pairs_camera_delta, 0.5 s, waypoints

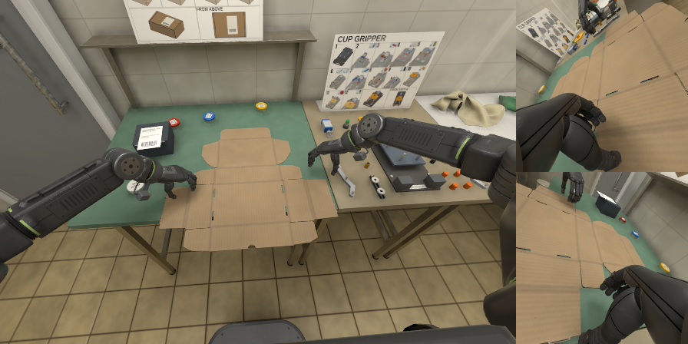R 209 -14 699, -4 74 68, -84 -39 37, 64, tips 13 1 105, 18 78 105, 4 78 106, -10 78 102, -22 77 91. L -234 62 665, -4 65 76, -83 41 -39, 47, tips 13 -12 105, 17 -69 105, 4 -73 105, -10 -73 102, -23 -75 92. Base. Camera 1437, 0 -63 -77

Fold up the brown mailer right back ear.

R: position x=-3 y=-16 z=-22 rotation rx=-14.8 ry=-0.3 rz=+20.3 grip=+4 thumb thumb_x=+0 thumb_y=-2 thumb_z=+0 index index_x=+0 index_y=+2 index_z=+0 middle middle_x=+0 middle_y=+2 middle_z=+0 ring ring_x=+0 ring_y=+2 ring_z=+0 little little_x=-1 little_y=+5 little_z=-2 | L: position x=+86 y=+55 z=-41 rotation rx=+2.4 ry=+3.2 rz=-2.4 grip=-11 thumb thumb_x=+0 thumb_y=-5 thumb_z=+0 index index_x=+0 index_y=+3 index_z=+0 middle middle_x=+0 middle_y=+5 middle_z=+0 ring ring_x=+0 ring_y=+6 ring_z=+0 little little_x=+0 little_y=+6 little_z=+0 | base forward=+0 left=+0 turn_left=+0.0
